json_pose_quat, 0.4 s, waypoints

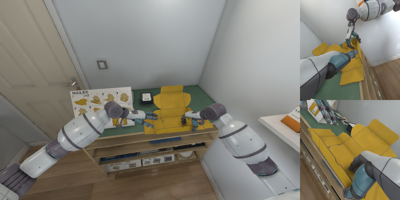R 560 -385 906, -7 -2 -100, 94 34 -7, 66, tips 21 14 153, 30 101 155, 6 101 154. L 598 -40 946, 5 -17 -98, -23 96 -18, 44, tips 90 -111 103, 35 -168 130, 6 -181 133. Base. Camera 150 -15 1530, 77 -14 -62, -18 -98 0
{"right": {"position": [0.560, -0.385, 0.906], "rotation": [0.022, -0.574, -0.818, 0.028], "gripper": 0.066, "thumb": [0.021, 0.014, 0.153], "index": [0.030, 0.101, 0.155], "middle": [0.006, 0.101, 0.154]}, "left": {"position": [0.598, -0.040, 0.946], "rotation": [0.014, -0.117, 0.989, -0.087], "gripper": 0.044, "thumb": [0.090, -0.111, 0.103], "index": [0.035, -0.168, 0.130], "middle": [0.006, -0.181, 0.133]}, "base": [0.000, 0.000, 0.000]}

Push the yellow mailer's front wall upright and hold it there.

{"right": {"position": [0.560, -0.385, 0.901], "rotation": [0.026, -0.578, -0.815, 0.032], "thumb": [0.021, 0.015, 0.153], "index": [0.030, 0.103, 0.154]}, "left": {"position": [0.599, -0.041, 0.945], "gripper": 0.119, "thumb": [0.024, 0.012, 0.152], "index": [0.029, -0.130, 0.154], "middle": [0.006, -0.130, 0.154]}}
